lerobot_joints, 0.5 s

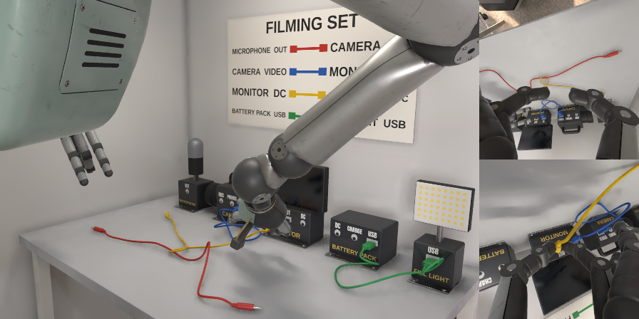R joints 78 42 -127 108 1 -58 48, 605 -188 72, 78 1 -62, 23 92 31, 5, tips 0 -13 145, 23 78 145, 0 10 147, -23 84 143. L joints 98 47 -107 113 -64 -3 14, 524 172 195, 17 -19 -97, 77 63 1, 23, tips 0 21 129, 23 -102 129, 0 -19 130, -23 -102 129. Torso joints 862. Base. Camera -280 -317 395, 96 21 -20, 21 -98 0
{"right_j1.pos": 78.0, "right_j2.pos": 42.4, "right_j3.pos": -127.0, "right_j4.pos": 107.5, "right_j5.pos": 1.4, "right_j6.pos": -58.2, "right_j7.pos": 47.7, "right_grip.pos": 4, "right_thumb_x.pos": 0.0, "right_thumb_y.pos": -12.9, "right_thumb_z.pos": 144.8, "right_index_x.pos": 23.0, "right_index_y.pos": 78.0, "right_index_z.pos": 144.8, "right_middle_x.pos": 0.0, "right_middle_y.pos": 9.6, "right_middle_z.pos": 146.7, "right_ring_x.pos": -23.0, "right_ring_y.pos": 84.0, "right_ring_z.pos": 143.1, "left_j1.pos": 98.1, "left_j2.pos": 47.4, "left_j3.pos": -106.6, "left_j4.pos": 113.3, "left_j5.pos": -63.6, "left_j6.pos": -3.5, "left_j7.pos": 14.1, "left_grip.pos": 18, "left_thumb_x.pos": 0.0, "left_thumb_y.pos": 21.5, "left_thumb_z.pos": 128.8, "left_index_x.pos": 23.0, "left_index_y.pos": -102.3, "left_index_z.pos": 129.2, "left_middle_x.pos": 0.0, "left_middle_y.pos": -19.3, "left_middle_z.pos": 130.4, "left_ring_x.pos": -23.0, "left_ring_y.pos": -102.2, "left_ring_z.pos": 129.1, "t1.pos": 861.7, "forward.pos": 0.0, "left.pos": 0.0, "turn_left.pos": 0.0}

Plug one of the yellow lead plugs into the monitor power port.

{"right_j1.pos": 74.1, "right_j2.pos": 43.7, "right_j3.pos": -124.3, "right_j4.pos": 98.3, "right_j5.pos": 3.4, "right_j6.pos": -48.8, "right_j7.pos": 52.0, "right_grip.pos": 0, "right_thumb_x.pos": 0.0, "right_thumb_y.pos": -0.5, "right_thumb_z.pos": 139.2, "right_index_x.pos": 23.0, "right_index_y.pos": 77.7, "right_index_z.pos": 144.9, "right_middle_x.pos": 0.0, "right_middle_y.pos": -9.4, "right_middle_z.pos": 137.8, "right_ring_x.pos": -23.0, "right_ring_y.pos": 88.7, "right_ring_z.pos": 139.9, "left_j1.pos": 98.2, "left_j2.pos": 47.4, "left_j3.pos": -106.6, "left_j4.pos": 113.3, "left_j5.pos": -63.6, "left_j6.pos": -3.4, "left_j7.pos": 14.1, "left_grip.pos": 18, "left_thumb_x.pos": 0.0, "left_thumb_y.pos": 21.4, "left_thumb_z.pos": 128.8, "left_index_x.pos": 23.0, "left_index_y.pos": -102.3, "left_index_z.pos": 129.1, "left_middle_x.pos": 0.0, "left_middle_y.pos": -19.3, "left_middle_z.pos": 130.5, "left_ring_x.pos": -23.0, "left_ring_y.pos": -102.3, "left_ring_z.pos": 129.1, "t1.pos": 861.8, "forward.pos": 0.0, "left.pos": 0.1, "turn_left.pos": 0.0}
